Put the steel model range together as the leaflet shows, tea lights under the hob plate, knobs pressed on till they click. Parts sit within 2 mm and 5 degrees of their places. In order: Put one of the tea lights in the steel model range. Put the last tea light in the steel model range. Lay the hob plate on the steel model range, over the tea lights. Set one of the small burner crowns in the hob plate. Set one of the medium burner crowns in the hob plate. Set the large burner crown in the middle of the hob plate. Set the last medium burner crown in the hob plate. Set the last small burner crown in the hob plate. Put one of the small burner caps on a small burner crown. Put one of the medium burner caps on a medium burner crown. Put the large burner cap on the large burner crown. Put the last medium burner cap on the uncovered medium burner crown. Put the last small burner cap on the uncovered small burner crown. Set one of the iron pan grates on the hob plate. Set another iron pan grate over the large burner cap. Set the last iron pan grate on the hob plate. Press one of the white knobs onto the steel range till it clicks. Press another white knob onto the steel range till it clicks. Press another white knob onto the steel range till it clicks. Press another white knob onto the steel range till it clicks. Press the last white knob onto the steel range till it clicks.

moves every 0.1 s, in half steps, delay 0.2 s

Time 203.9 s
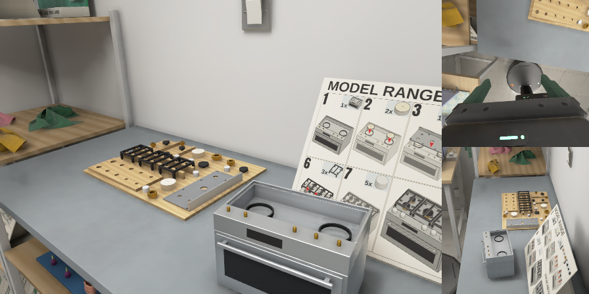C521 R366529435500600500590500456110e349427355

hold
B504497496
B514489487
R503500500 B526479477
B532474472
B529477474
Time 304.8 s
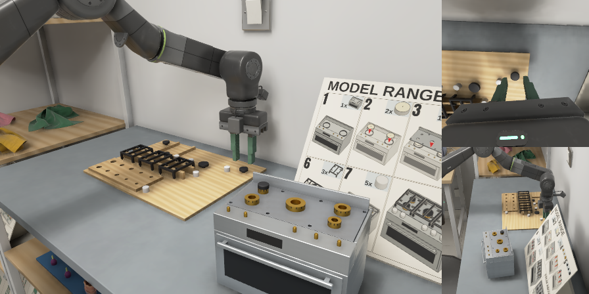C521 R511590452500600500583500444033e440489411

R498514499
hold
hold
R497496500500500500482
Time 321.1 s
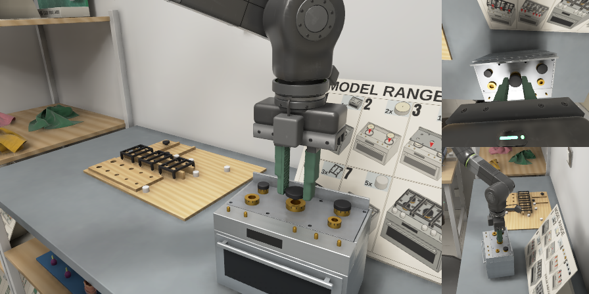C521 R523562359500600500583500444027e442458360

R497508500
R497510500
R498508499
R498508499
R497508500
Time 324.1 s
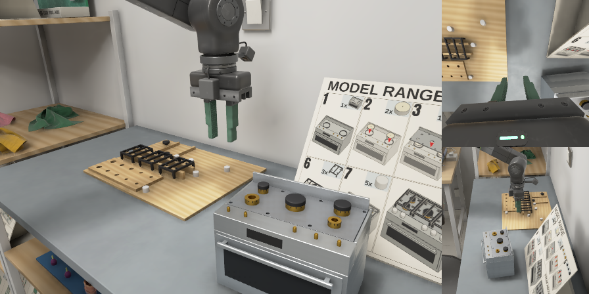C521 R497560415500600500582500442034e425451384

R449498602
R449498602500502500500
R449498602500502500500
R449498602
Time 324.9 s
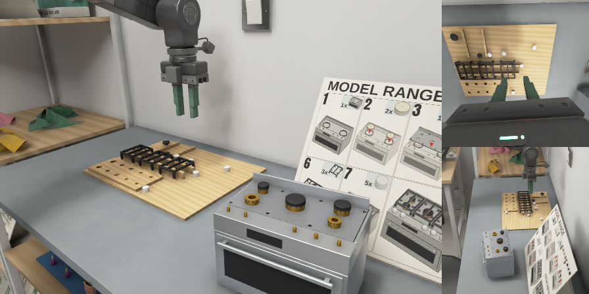C521 R476559459500600500580500440034e414457404

R451512600
R452516599502502501500
R452524599
R452530596500502500500
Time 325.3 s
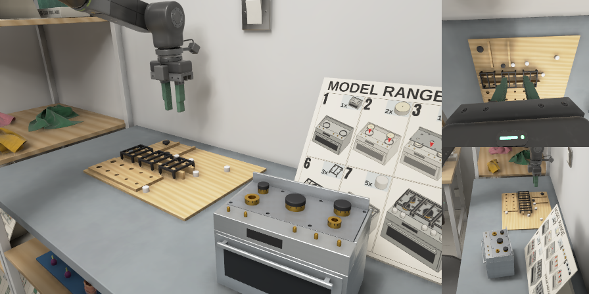C521 R466562481500600500579500439034e409464416

R454542590500502500500
R459556584
R467570566
R478578544
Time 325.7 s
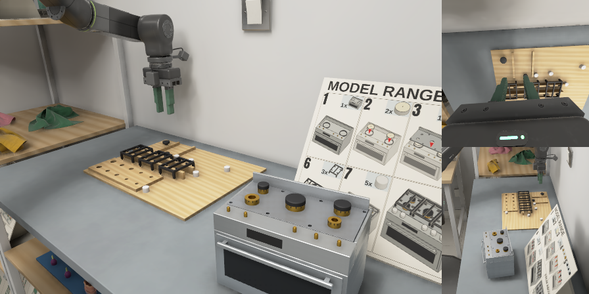C521 R456570501500600499578499438034e405477429

R489570522
R496550507
R500528500
R500510497
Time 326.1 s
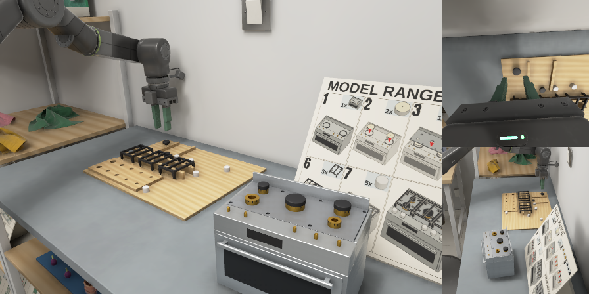C521 R452584509500600499578500438034e404491437

hold
hold
hold
hold
hold
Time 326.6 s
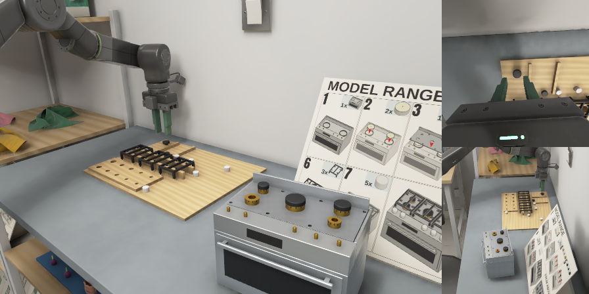C521 R452588510500600500578500438034e404493438

R501498496
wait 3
R503506500500500500494
R506516500
R505528497
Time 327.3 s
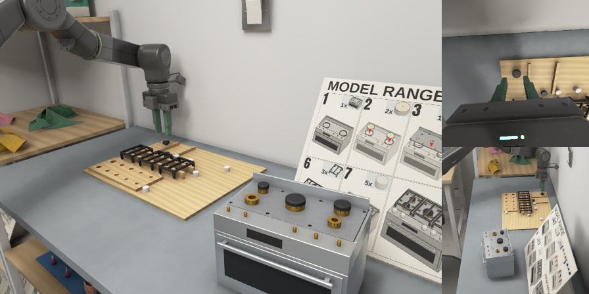C521 R452588509500600500578500438034e405493438

R504530498
R501526498
R501520498
R500510497
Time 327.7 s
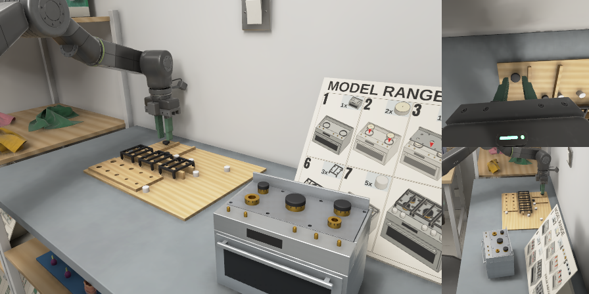C521 R453593509500600499578500438028e406497439

hold
hold
R498498499501500498487
hold
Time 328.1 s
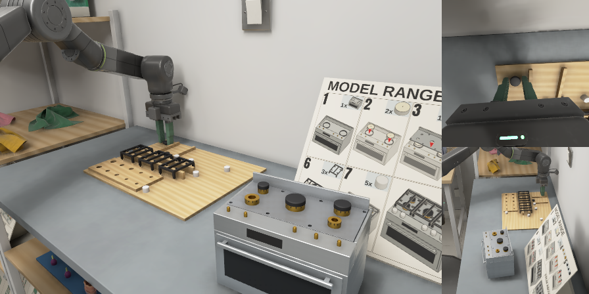C521 R453596509500600499578500438028e406498440

hold
hold
hold
hold
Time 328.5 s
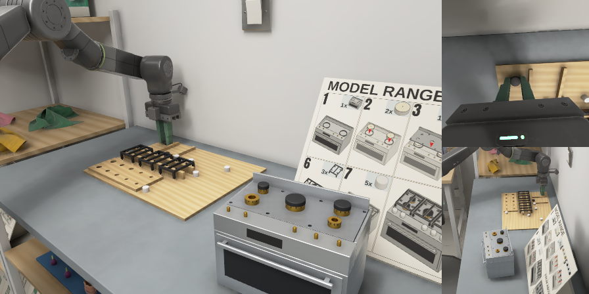C521 R453596510500600500578500438022e406498440

hold
R500498497500500500490
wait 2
R501484498
R500466497
R501440493
R502422486
R511410469
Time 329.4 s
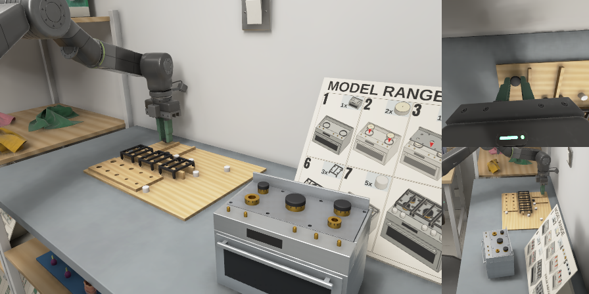C521 R453593509500600500578500438021e406496439

R519410450
R526420430
R528432419499498502500
R533446410
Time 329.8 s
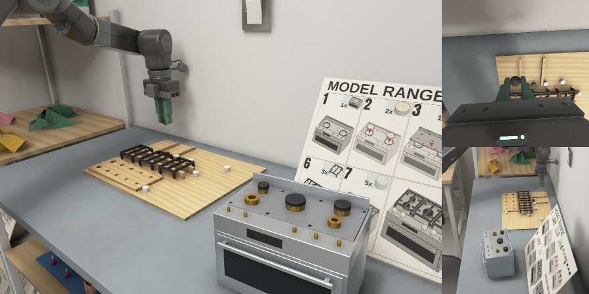C521 R455575504501600500578500438021e405483432

R536456404500498500500
R537466399500498500500
R535472398
R538478398498498499500
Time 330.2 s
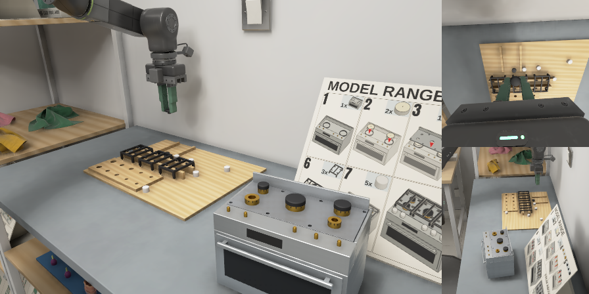C521 R462564485500600500579500439021e408467420

R536482397
R536488397499498502500
R536490397499498502500
R539492396500498500500
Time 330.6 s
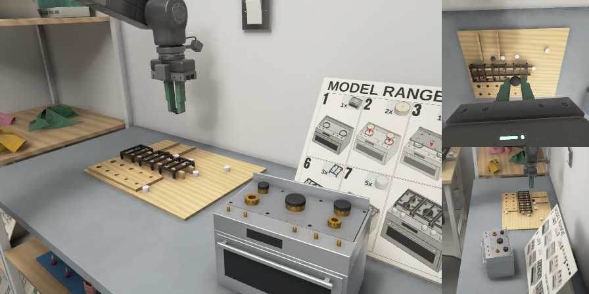C521 R470559466500600500580500440021e410457407

R538494395
R538496395498498499500
R536498397
R536500397498498499500
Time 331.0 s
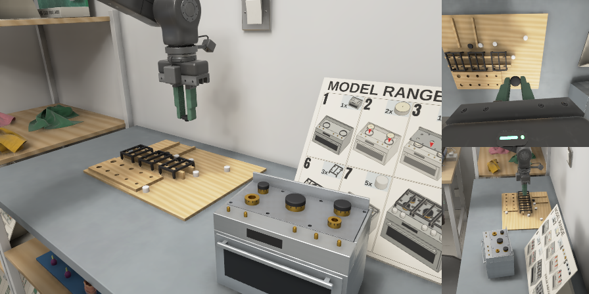C521 R479557441500600501580501441021e414451396

R536498397500498500500
R536498397500498500500
R536498397
R538498398498498499500
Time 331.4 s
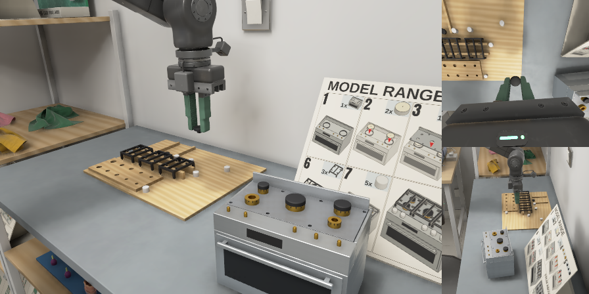C521 R486557422500600500581500442021e418447385

R536498397
R536498397498498499500
R536498397500498500500
R536500397500498500500
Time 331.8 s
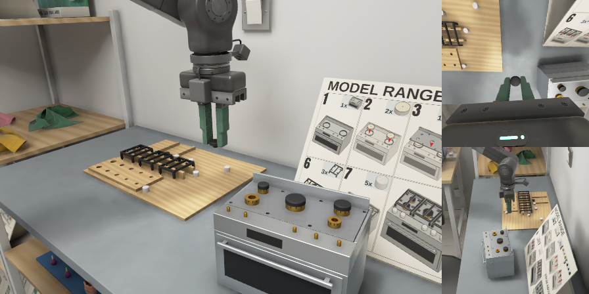C521 R495557400500600500582500443021e422446376

R535502398
R532504408
R527510423
R516520451
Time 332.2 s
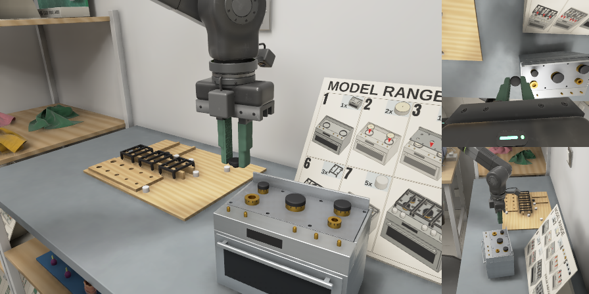C521 R504558375500600501583501444021e428447366

R507524477
R500514494
hold
hold
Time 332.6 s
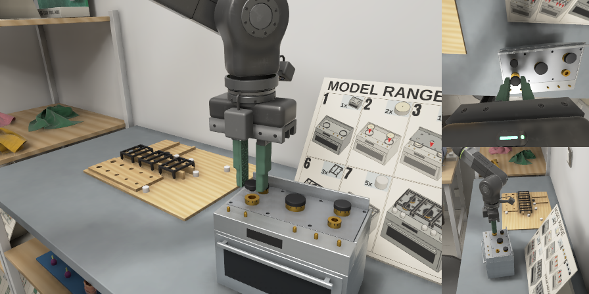C521 R509561364500600501583501444021e432450362

hold
hold
hold
R496498502
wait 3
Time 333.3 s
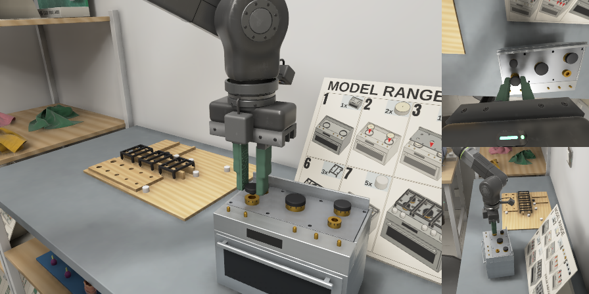C521 R508562363500600500583500444021e433450362

R497504500
R497510500
R497512500
R497508500
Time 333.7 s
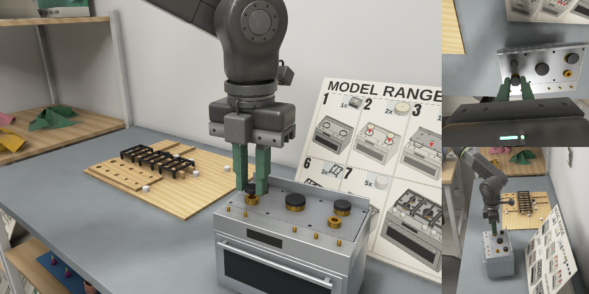C521 R508563364500600500583500444021e433450362

R496506499
R497506497
R498504499
hold
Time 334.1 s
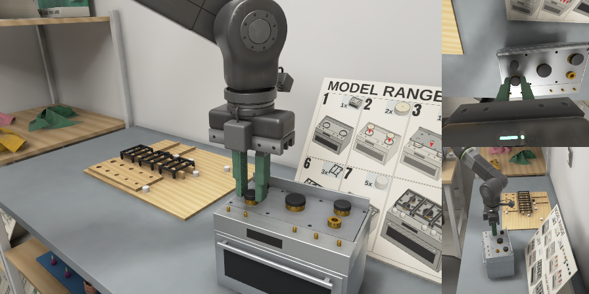C521 R508565364500600500583500444021e434451362

hold
R498498499
hold
hold
hold
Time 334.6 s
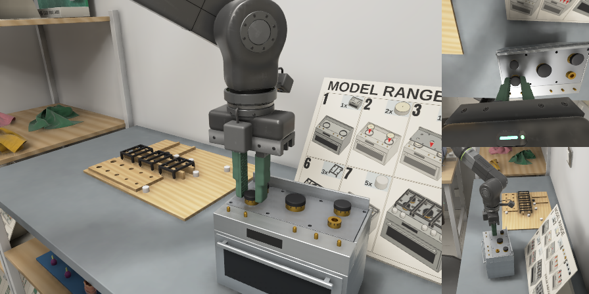C521 R508565363500600500583500444021e434451362

R497498500500500500510
R497498500500500500507
hold
hold
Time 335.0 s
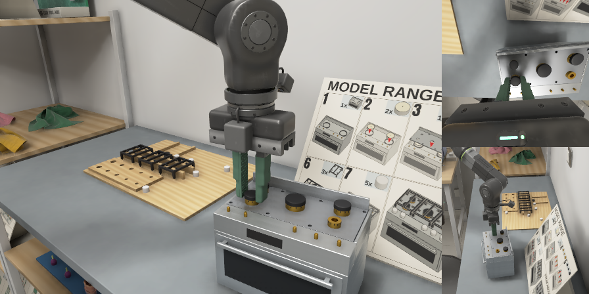C521 R508565363500600500583500444021e434451362

hold
R497490500
R497478500
R489472519
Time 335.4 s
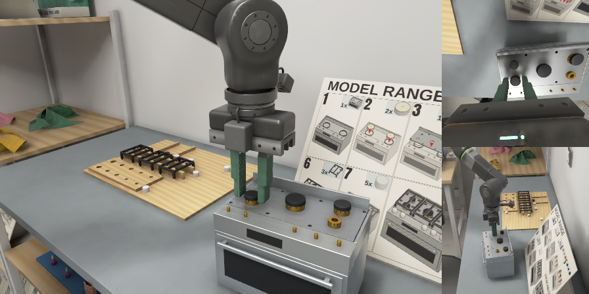C521 R508565363500600500583500444028e434451362

R477474549500500500495
R464482575
R460488589
R457494595
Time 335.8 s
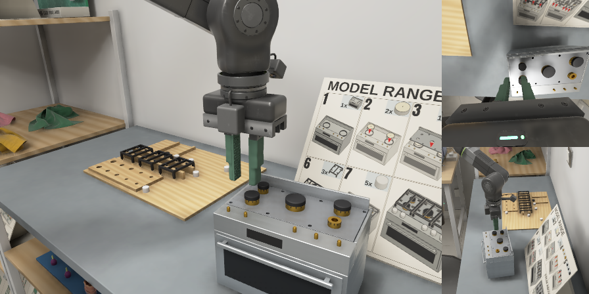C521 R505560370500600500583500444023e430449364

R456498597500502500500
R456498597
R456498597500502500500
R456498597500502500500
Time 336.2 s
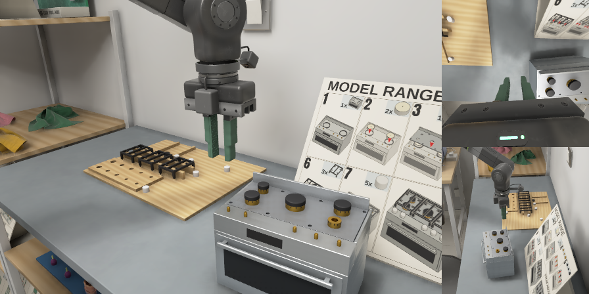C521 R497560391500600500583500443023e424447372

R456498597502504501500
R456498597
R456498597501502498500
R456498597501502498500
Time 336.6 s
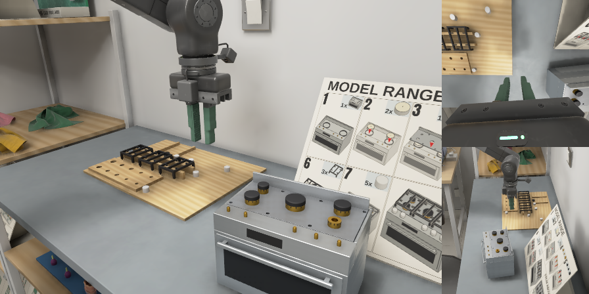C521 R489559409500600499581500442023e419447382

R456500597
R456502597502502501500
R456504597
R456506597500502500500
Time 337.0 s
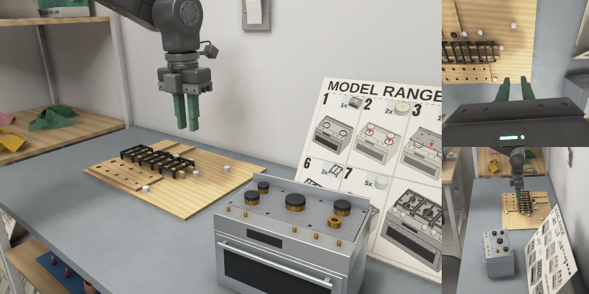C521 R479560433500600500581500441023e414448391

R457510595500504500500
R457514595
R459520594503502500500
R459526594503502500500
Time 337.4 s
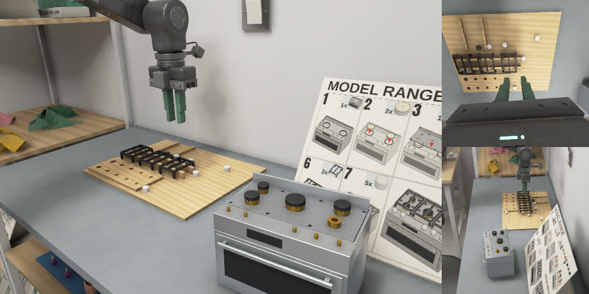C521 R470562454500600499579499439023e410453402

R460534589
R463548582500502500500
R468562573
R476570556
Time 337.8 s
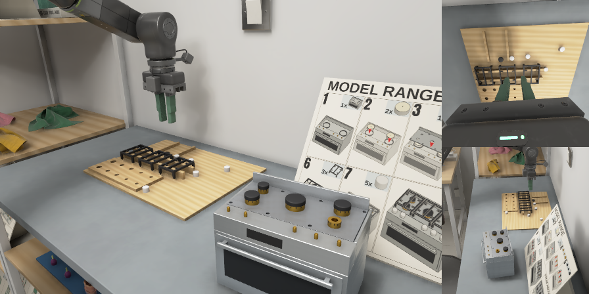C521 R461568474500600500578500438023e408461414

R484572534
R491560513
R497542503
R498520499
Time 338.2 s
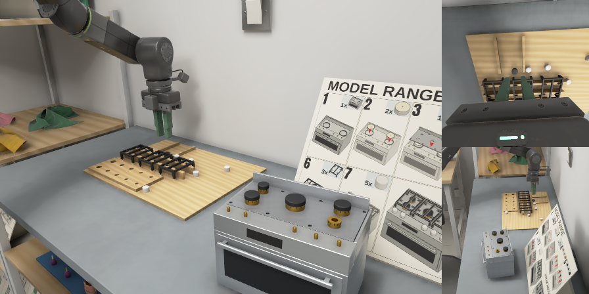C521 R457584485500600499578499438023e407472424

R500506497
hold
hold
hold
hold
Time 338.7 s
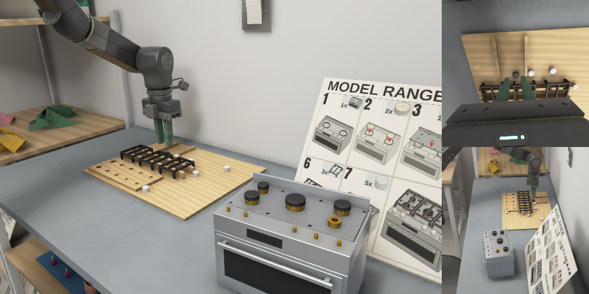C521 R457588485500600500578500438023e408475426

hold
R500498497
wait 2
R501508498
R501518498
R500528497
R498530499
R498526499
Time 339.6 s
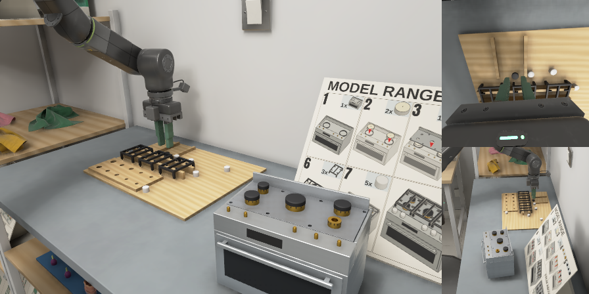C521 R457589485500600500578500438023e409477427

R498520499
hold
hold
R500506497502500501487
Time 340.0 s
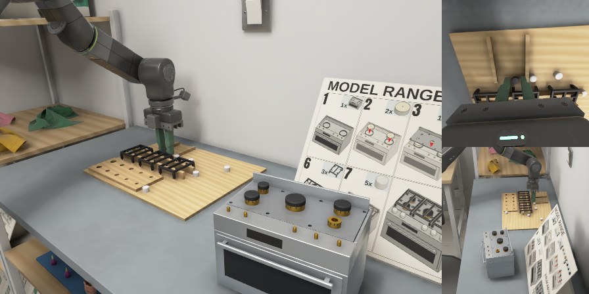C521 R457595485500600500578500438023e409480429

hold
hold
hold
hold
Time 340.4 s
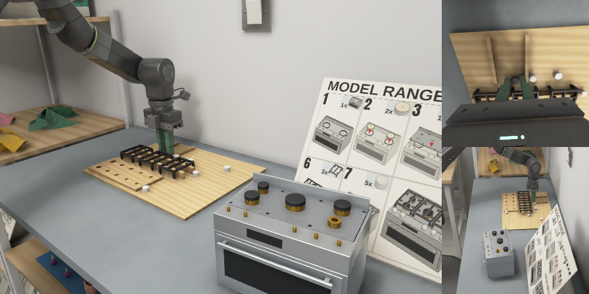C521 R457595484500600500578500438022e409480428

hold
R498506499500500500490
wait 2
R498498499500500500500
hold
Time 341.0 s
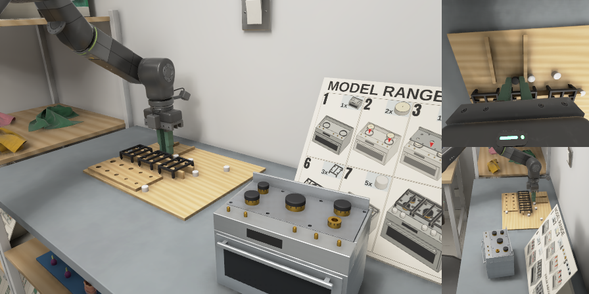C521 R457595484501600500578499437016e409480429

hold
R500498497
hold
R500498497500500500510
R498498499500500500507
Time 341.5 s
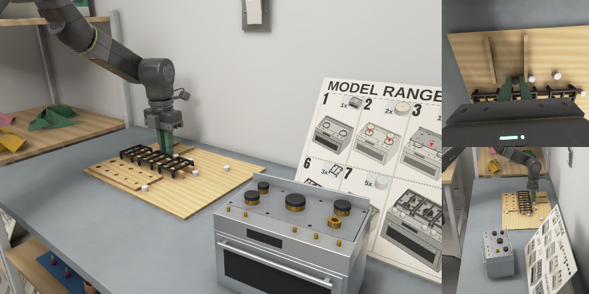C521 R457595484501600499578499437016e409480429

hold
hold
R500496497
R498492499
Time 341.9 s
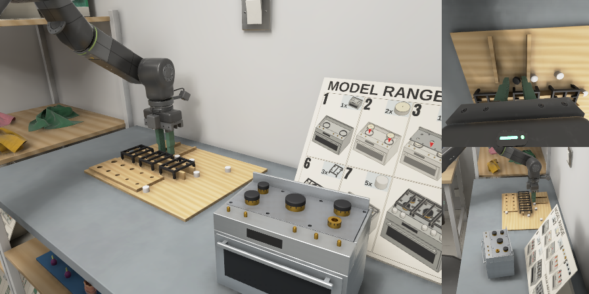C521 R457595484501600499578499437024e409480429

R498484499502500501500
R497472500
R498464499
R498468499
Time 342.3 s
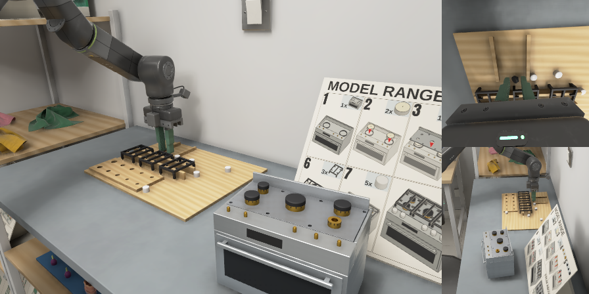C521 R457593484500600500578500437023e409479428

R498478499
hold
hold
hold
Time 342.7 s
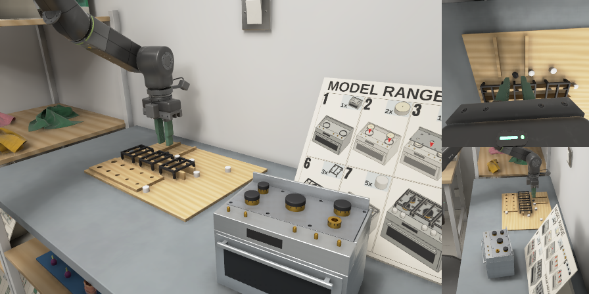C521 R457587484500600500578500437023e408475426

R500498497
R498498496500500500493
R496498489500502500500
R491500479500504500500
R489500467
R486498459500504500500
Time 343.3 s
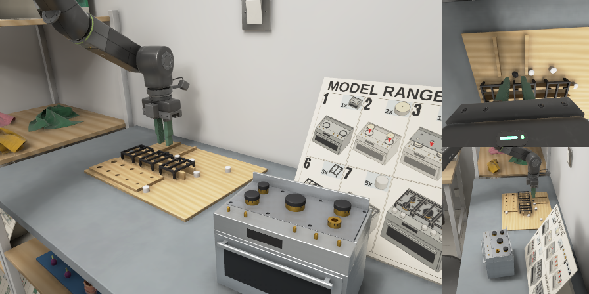C521 R457587484500600500578500437023e408475426

R484498452
R482502453500502500500
R486514461500502500500
R491522474
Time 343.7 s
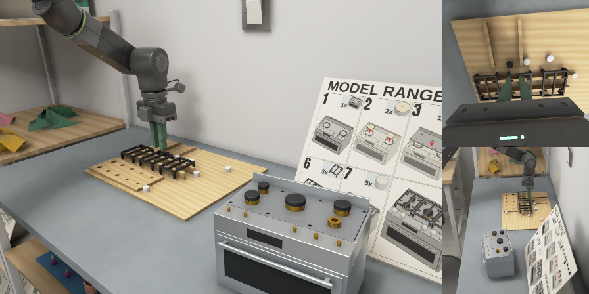C521 R454588477500600500576500435016e407469422

R496522486
R498516496
R500508500
hold
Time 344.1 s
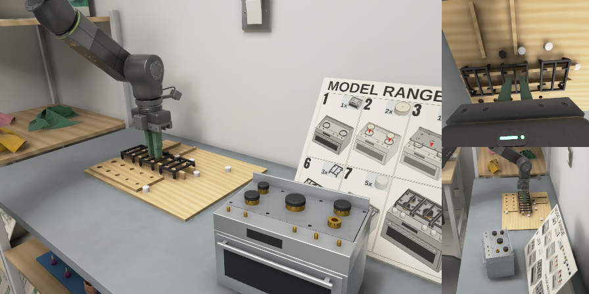C521 R452591470500600500575500434016e407468421

hold
R498498499500500500484
hold
hold
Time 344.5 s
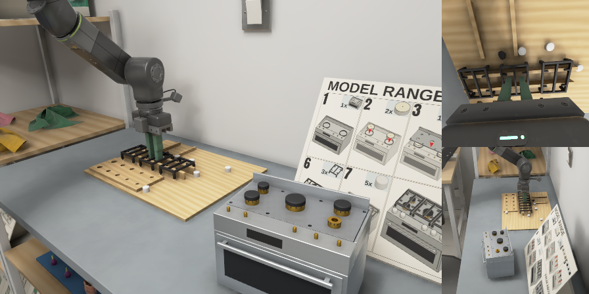C521 R452593470500600500575500434016e407469421

hold
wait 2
R500494494
R501490490
R505492485
